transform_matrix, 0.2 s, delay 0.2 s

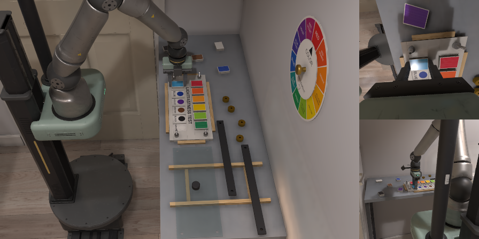R 441 104 27, 0 0 -100, 100 1 0, 47. Base. Camera 406 -1027 1103, 3 66 -75, 100 -4 0
matrix: -0.005 1.000 0.001 0.441 1.000 0.005 -0.005 0.104 -0.005 0.001 -1.000 0.027; gripper: 0.047
base: 0.000 0.000 0.000

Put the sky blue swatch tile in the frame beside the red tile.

matrix: 0.004 1.000 0.001 0.441 1.000 -0.004 -0.004 0.104 -0.004 0.001 -1.000 0.026; gripper: 0.062
